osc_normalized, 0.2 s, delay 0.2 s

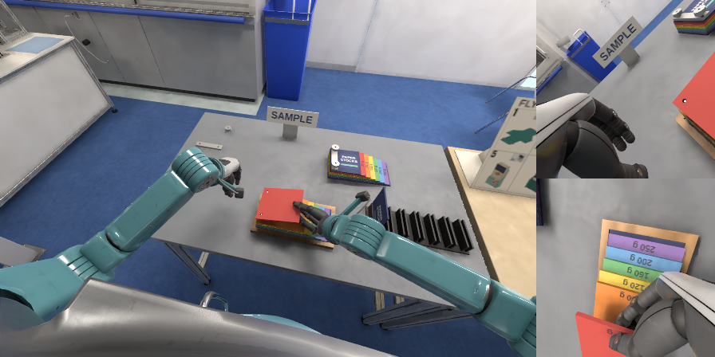R 433 2 89, 57 80 -17, -4 -19 -98, 0, tips 14 36 124, 20 51 125, 4 52 124. L 447 196 110, 0 0 -100, -100 1 0, 29, tips 15 -25 125, 21 -69 125, 4 -69 126. Base. Camera 105 16 636, 60 13 -79, 21 -98 0

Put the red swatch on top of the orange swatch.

[0.002, 0.000, -0.030, -0.184, 0.129, -0.021, 1.00, -0.016, -0.116, 0.047, 0.006, 0.088, 0.040, -0.005, 0.041, 0.021, 0.000, 0.000, 0.000, 0.000, 0.000, 0.000, 0.39, 0.000, 0.000, 0.000, 0.000, 0.000, 0.000, 0.000, 0.000, 0.000, 0.000, 0.000, 0.000]
